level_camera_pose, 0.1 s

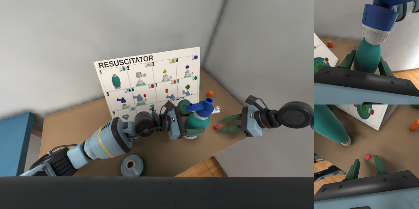R 304 475 241, -52 82 26, 45 1 89, 42. L 158 417 221, 98 17 12, 12 0 -99, 62. Base. Camera 541, 0 81 59, 100 0 0
R576619310448582526545501589042 L540604305598517512512500401062 B500500500

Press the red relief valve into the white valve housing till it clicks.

L540604305598517512512499401059
